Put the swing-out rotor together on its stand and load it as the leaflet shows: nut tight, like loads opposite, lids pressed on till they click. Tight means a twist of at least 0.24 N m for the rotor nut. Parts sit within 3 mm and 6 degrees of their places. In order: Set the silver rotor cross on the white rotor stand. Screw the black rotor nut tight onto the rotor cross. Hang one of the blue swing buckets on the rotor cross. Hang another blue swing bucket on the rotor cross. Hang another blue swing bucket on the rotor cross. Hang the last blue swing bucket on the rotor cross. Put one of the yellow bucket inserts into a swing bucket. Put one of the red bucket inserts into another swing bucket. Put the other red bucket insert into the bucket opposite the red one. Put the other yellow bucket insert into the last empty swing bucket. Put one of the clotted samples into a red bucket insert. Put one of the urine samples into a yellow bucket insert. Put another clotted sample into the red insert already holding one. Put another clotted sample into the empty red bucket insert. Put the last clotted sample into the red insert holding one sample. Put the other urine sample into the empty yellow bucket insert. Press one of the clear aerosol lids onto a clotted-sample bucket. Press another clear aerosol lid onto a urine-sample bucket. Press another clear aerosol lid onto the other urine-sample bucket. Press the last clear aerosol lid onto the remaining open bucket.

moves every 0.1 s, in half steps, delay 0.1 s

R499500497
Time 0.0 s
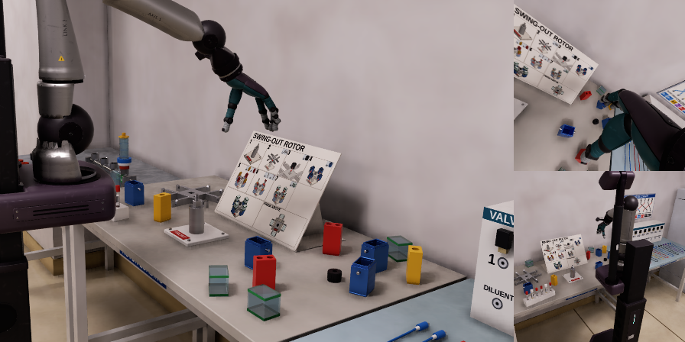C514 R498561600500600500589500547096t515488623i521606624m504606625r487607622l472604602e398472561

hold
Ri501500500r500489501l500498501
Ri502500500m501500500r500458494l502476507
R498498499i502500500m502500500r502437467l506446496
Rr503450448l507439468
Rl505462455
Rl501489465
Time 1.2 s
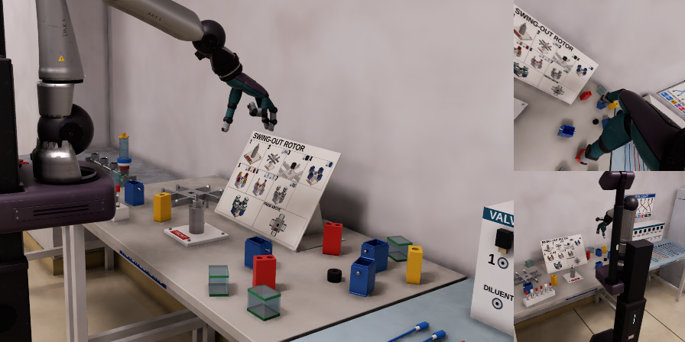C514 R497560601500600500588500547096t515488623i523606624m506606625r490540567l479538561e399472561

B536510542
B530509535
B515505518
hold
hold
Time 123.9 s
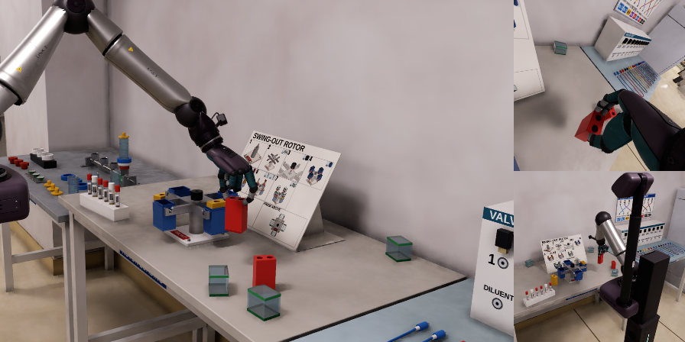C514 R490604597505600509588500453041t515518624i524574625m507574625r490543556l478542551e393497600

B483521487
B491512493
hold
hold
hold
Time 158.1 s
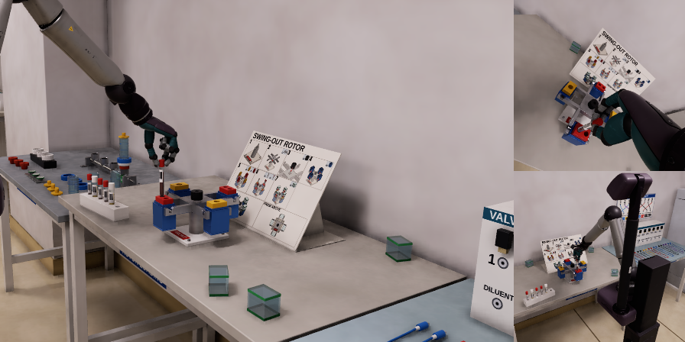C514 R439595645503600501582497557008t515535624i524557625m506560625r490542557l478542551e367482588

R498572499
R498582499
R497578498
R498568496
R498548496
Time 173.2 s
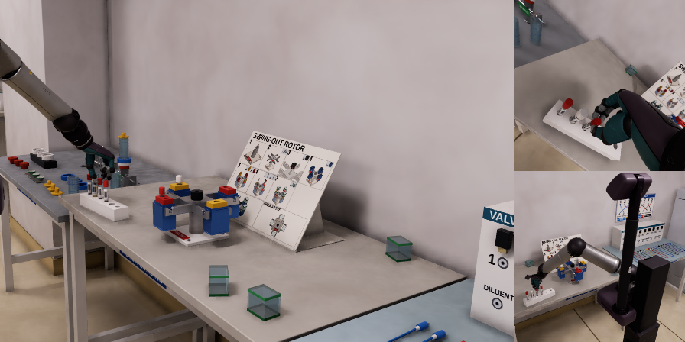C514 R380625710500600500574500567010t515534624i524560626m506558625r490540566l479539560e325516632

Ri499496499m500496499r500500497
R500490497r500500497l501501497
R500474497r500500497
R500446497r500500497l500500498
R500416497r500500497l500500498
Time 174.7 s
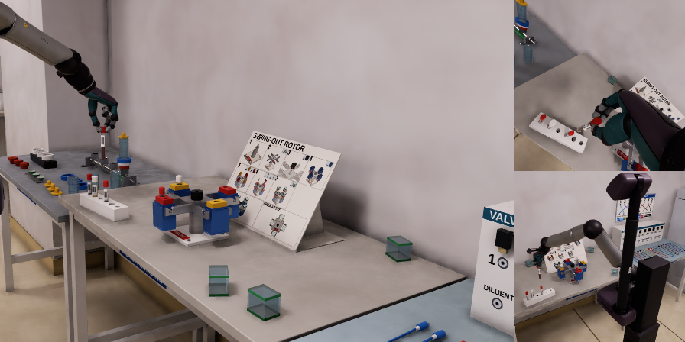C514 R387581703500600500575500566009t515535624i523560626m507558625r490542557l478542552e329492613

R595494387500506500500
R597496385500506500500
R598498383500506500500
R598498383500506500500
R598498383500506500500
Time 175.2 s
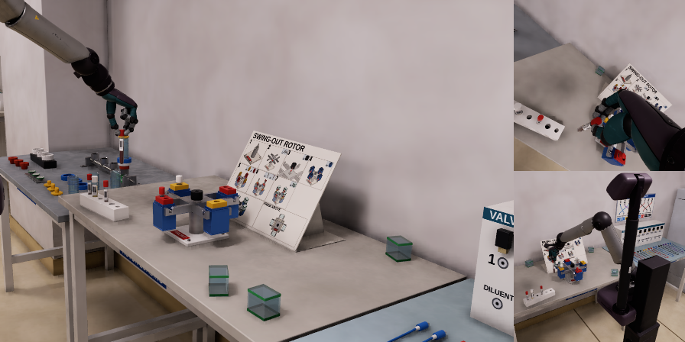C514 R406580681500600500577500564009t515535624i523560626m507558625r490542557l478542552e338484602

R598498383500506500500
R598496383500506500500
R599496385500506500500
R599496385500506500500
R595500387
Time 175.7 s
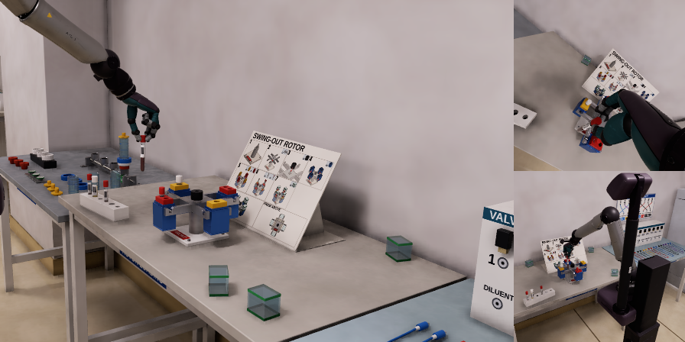C514 R425580659500600500580500560009t515535624i523560626m507558625r490542557l478542552e349479592

R588510396500504500500
R577522408500504500500
R555542432
R534556456
R517554478
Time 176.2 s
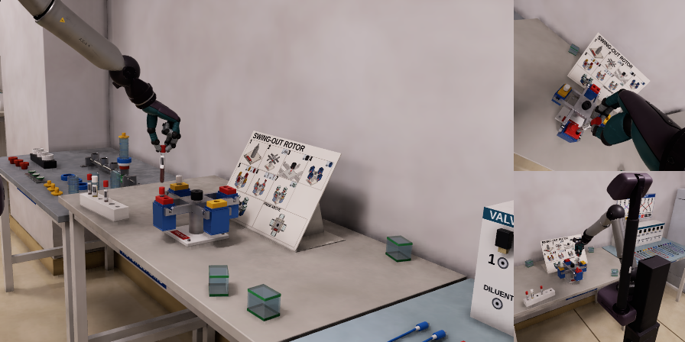C514 R441584641500600500581500558009t515535624i523560626m507558625r490542557l478542552e361479584

R506540489501502498500
R502524494
hold
R500504497
hold
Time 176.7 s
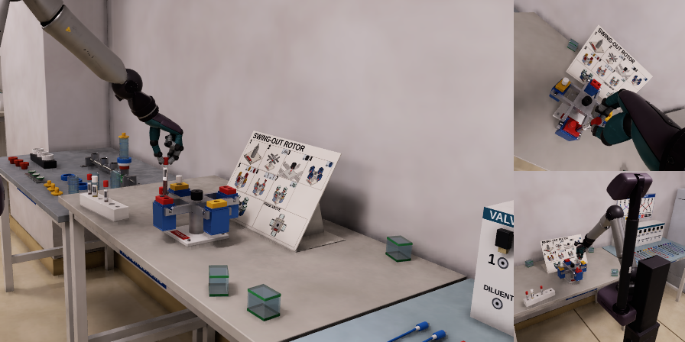C514 R442591640500600500582500558009t515535624i523560626m507558625r490542557l478542552e366481585

hold
hold
R498504496502500497500
R499508494508500493500
R498516493
R498522496
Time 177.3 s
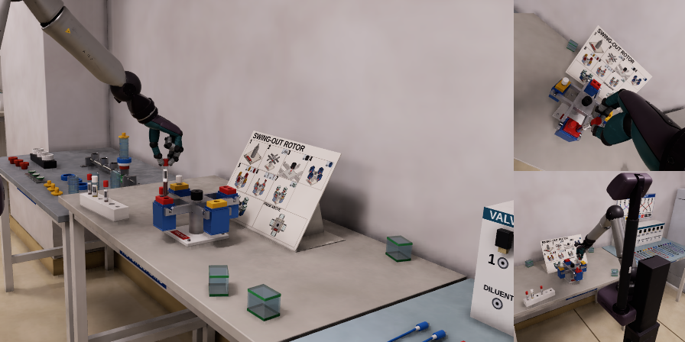C514 R442592640502600502582497558009t515535624i523560626m507558625r490542557l478542552e367481584

R498540496
R500558497501500498500
R498574499
R498582499
R497578498
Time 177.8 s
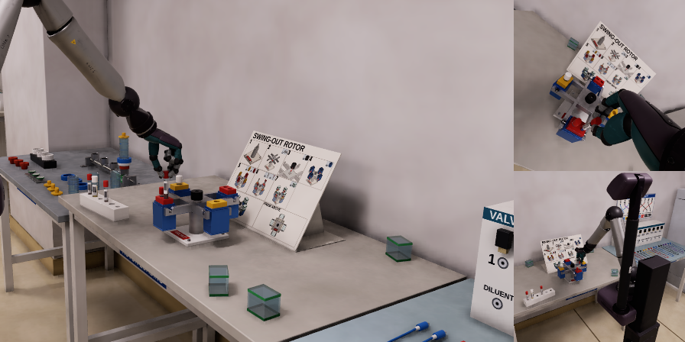C514 R442602639503600504582495557009t515535624i523560626m507558625r490542557l478542552e373483585

R497568498
R497546498
R500526497
hold
R500504497
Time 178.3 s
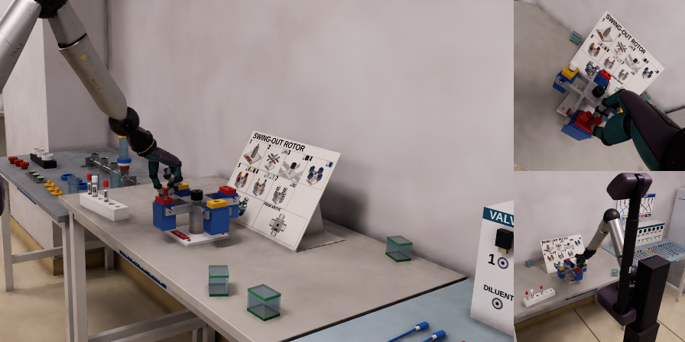C514 R442613639504600504582495557009t515535624i523560626m507558625r490542557l478542552e382489587

hold
Rt501506499i499495498m499496498
hold
hold
Ri500497499m500498499
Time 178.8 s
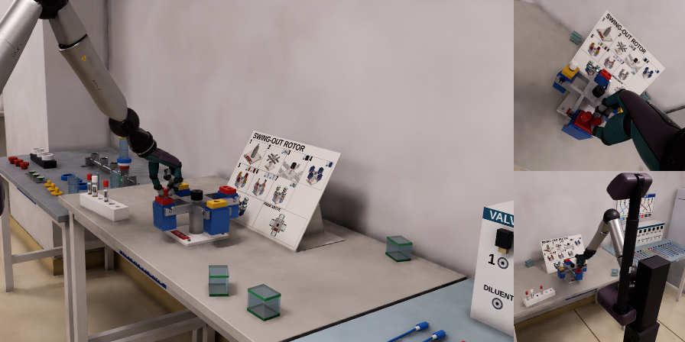C514 R442613639504600504582495557009t515535624i523559625m506557625r490542557l478542552e382489588

R498498499t501503499i500499499m500499499
R498496499t500499500i500501500m500501500
R498494499t500497500i500502500m500502500
R500490497t500495500i500504500m500504500
R498484499t500488500i500512500m500514500r500499502l500499502
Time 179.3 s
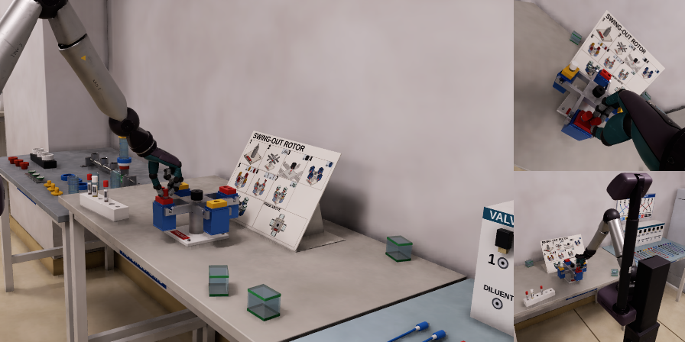C514 R442613639503600504582495557013t515533624i524561625m506559625r490542557l478542552e382489588

R492466504500496500500i500510500r500499504l500498503
R482450517500492500500l500499502
R462450539500482500500r500499506l501498503
R442460562499474502500l501498503
R425478584499466502500r500500504
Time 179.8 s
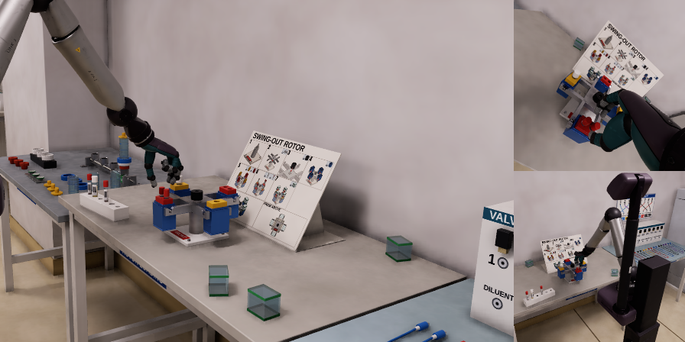C514 R439606643503600504578495562036t515521624i524572625m506572625r490540563l478539556e378486586

R413490600499460502500r500500502l500500502
R406500605499456502500
R401504608499454502500
R401504608497454500500l500500501
R401506608497454500500
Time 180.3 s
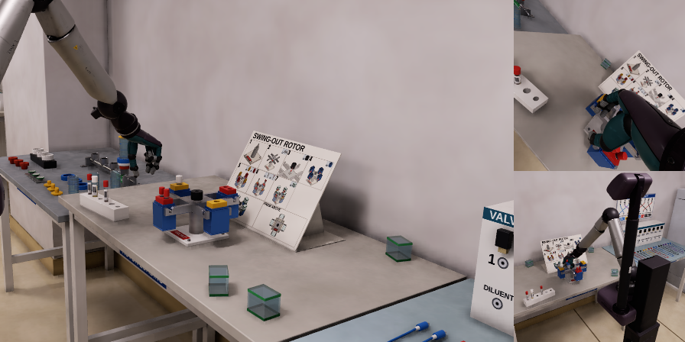C514 R422605663501600503558497581036t515521624i524572625m506572625r491540566l479538558e375486590

R400504610499454502500l500501501
R400504610499454502500
R401504608499456502500
R401506608500456500500
R404508605500456500500
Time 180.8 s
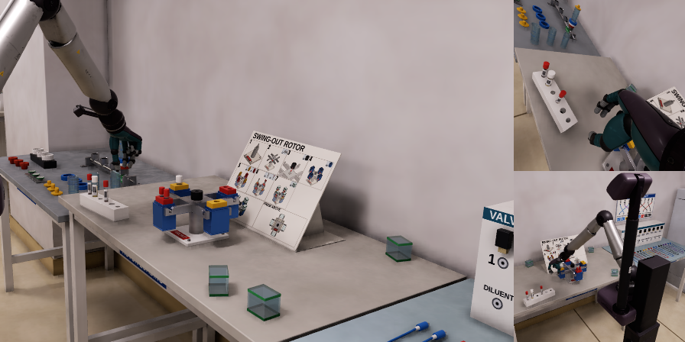C514 R402606685500600501531499595036t515521624i524572625m506572625r491540566l478539559e375491598

R409512599500458500500
R425522581500466500500e503544555
R442532559500474500500e504542551
R466534534e503534538
R482528517500492500500e507526523
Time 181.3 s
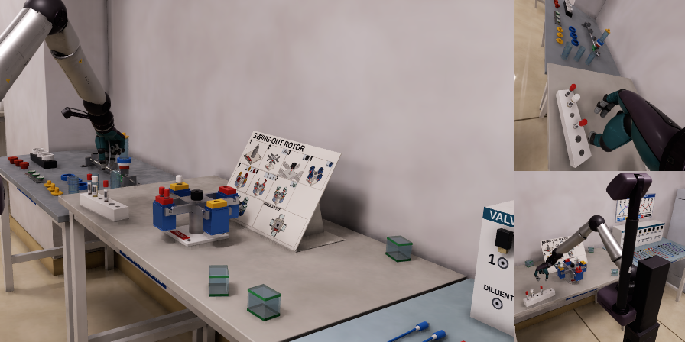C514 R387611702500600500506500600036t515521624i524572625m506572625r491540566l478539559e376499609

hold
R497508500
hold
hold
hold
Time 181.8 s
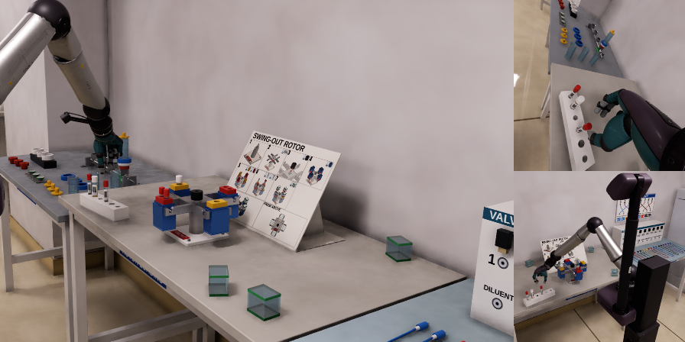C514 R385614704500600500504500600036t515521624i524572625m506572625r491540566l478539559e377502612

R500512497t500505500i500496500m501496500
R501528498
R501548498i500496500m500496500
R501558498t501508498i499496499m500497499
R500550497t500501500i500501500m499500500
R500536497t501509498i500496499m500496499r500500499l501500499
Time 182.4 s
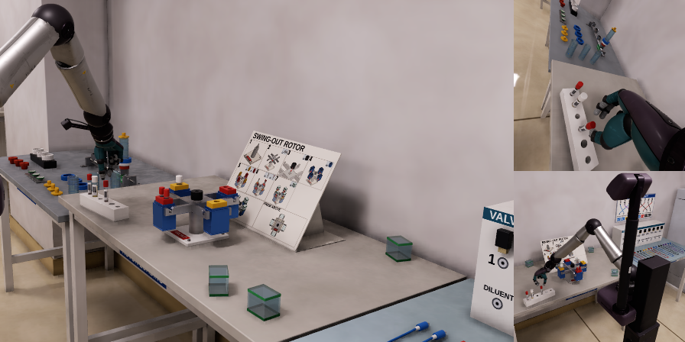C514 R386620704500600500504500600025t515527624i524567625m506568625r491540566l478539559e379505614

R500518497t499497501i500502501m500501501r499500500l501500500
Rt500506499i500497500m500497500r500500499l500500499
Rt499495501i500502501m500501501r500500501l500500501
hold
hold
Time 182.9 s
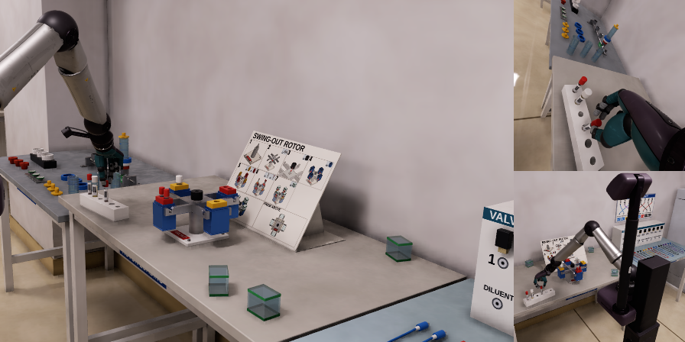C514 R386625704500600500504500600019t515532623i523566625m506566625r490540565l479539559e380508616

Rt500500501i500498500m500499500
R500500497t500510500i500489500m500495500
Rt500505500i500494500
R500502497t500506500i500493500m500495500
Rt500504500m500495500
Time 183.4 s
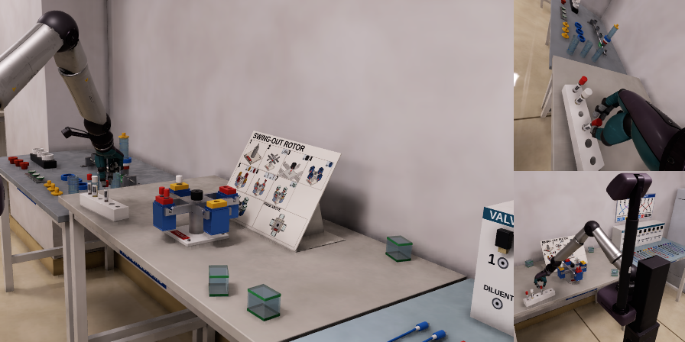C514 R386625704500600500504500600013t515534624i524560626m506563625r490540566l479539560e380509616

R500502497t500502500i500498500m500497500
R500502497t501504499i500498499m500498499r500500499l500500499
Rt501508497i499496498m500497498r500500497l500500497
Rt501511496i499495498m500496497
R500490497r500500497l501500497
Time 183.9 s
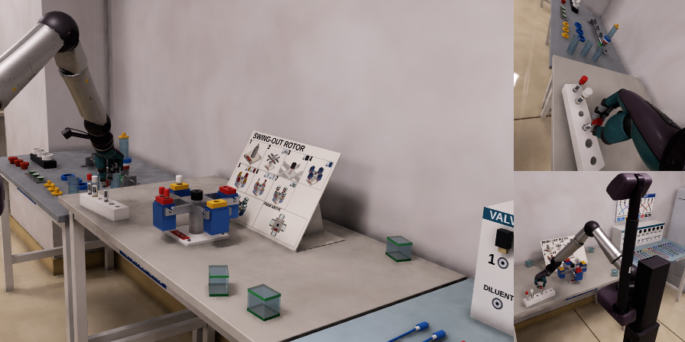C514 R386625704500600500504500600009t515535624i524557625m506560625r490540564l479539558e381509616

R500474497t501511497i499494498m500494498r500500497l501501498
R500444497r500500497l501501498
R504416495r500500497l500500498
R513392493500504500500
R528380486500508500500r500501497l500500498
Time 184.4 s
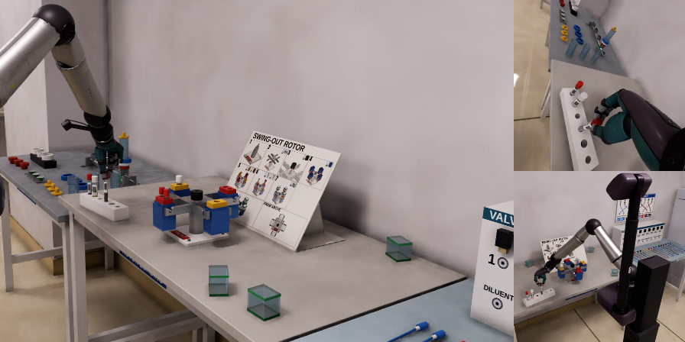C514 R386617704500600500504500600008t515536624i524557625m507560625r490540560l479540554e379505613

R552378479500514500500
R572384472500518500500
R590390466500524500500r499501498l500501498
R599396463500526500500
R607406459500528500500
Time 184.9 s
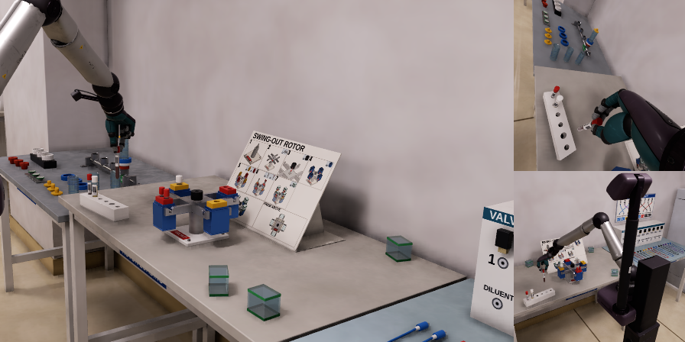C514 R398594700500600500515500599008t515536624i524557625m507560625r490541557l479541552e374493603

R614420457500530500500r500502499l500501499
R622442453500532500500
R631462452500534500500
R636478451500536500500
R640488449500538500500
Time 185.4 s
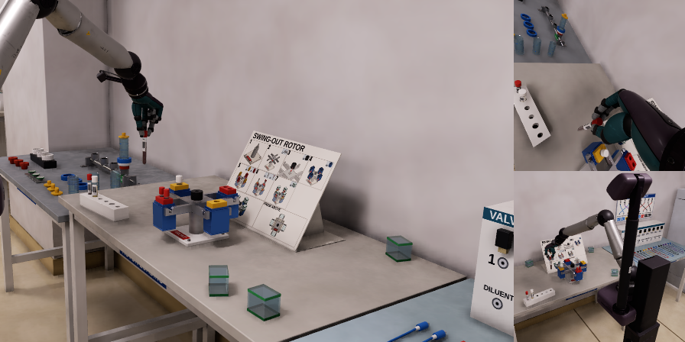C514 R422582692500600500536500593008t515536624i524557625m507560625r490543555l478542550e374489597

R640494449500538500500
R642496448500538500500
R642500448500538500500
R643504446500538500500
R642508448501538498500
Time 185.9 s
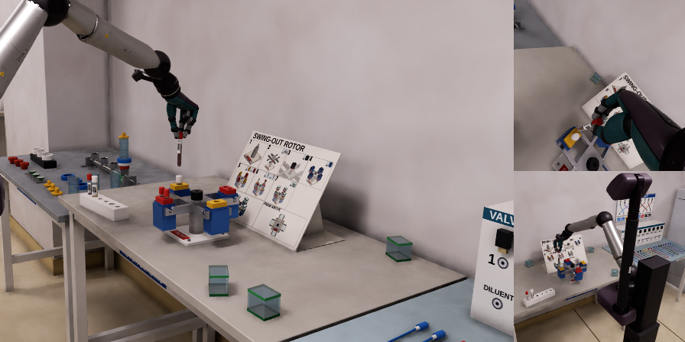C514 R450581682499600500559500581008t515536624i524557625m507560625r490543555l478542550e380493598

R640512449501536498500
R638518450501536498500
R631526452500534500500
R609536458500530500500
R582542470498522499500
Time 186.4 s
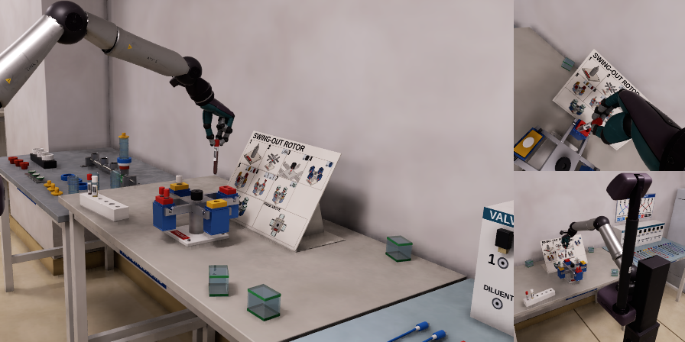C514 R477585673499600500577500564008t515536624i524557625m507560625r490543555l478542550e390503601

R549540480500514497500
R525532487
R511520493
hold
Rt500511496i499496499m499493497
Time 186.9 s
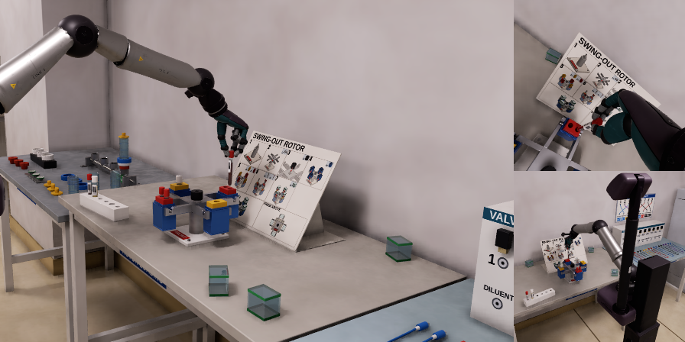C514 R486591670500600500582500558008t515536624i524557625m507560625r490543555l478542550e395511604

hold
hold
R496502499500500497500
R493506499
R493512499499500494500
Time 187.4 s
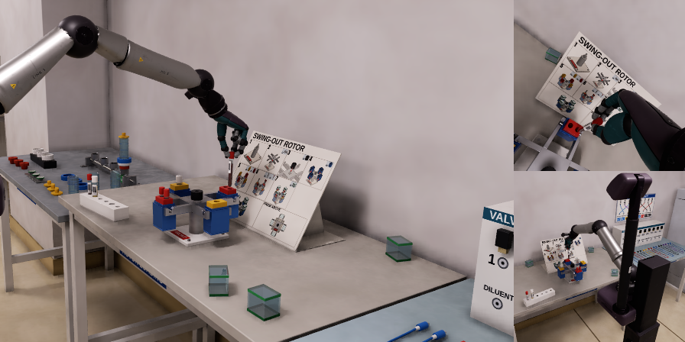C514 R486592670501600500582500558007t515536624i524557626m506560625r490543555l478542550e395511604

R496522499
R497540498
R497558498
R497574498
R498580499
